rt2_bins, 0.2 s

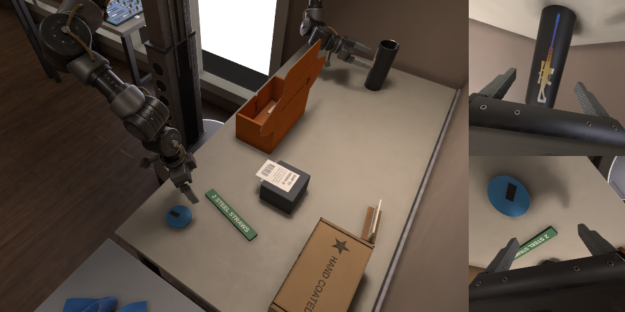R 425 -543 82, 20 19 -96, -73 68 -2, 107. L 647 322 131, 91 32 -27, -33 94 0, 106. Base. Camera 840 -955 884, -35 54 -76, 83 55 1

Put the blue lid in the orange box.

0 129 89 123 122 138 111 7 128 128 128 128 128 128 10 128 128 128
